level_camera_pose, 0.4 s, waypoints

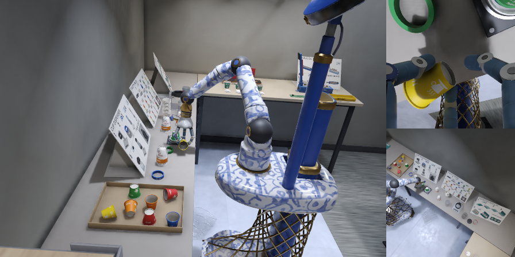R 1 817 1392, -3 99 -13, 87 9 48, 42, tips 0 -30 146, 24 14 145, -25 14 146. Base. Camera 877, 3 46 88, 100 -7 0
R500704598497599487587509548042t500500500i500500500m500500500 B500500500

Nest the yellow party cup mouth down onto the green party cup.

R497698601477597498572518567039t500502500m502497499
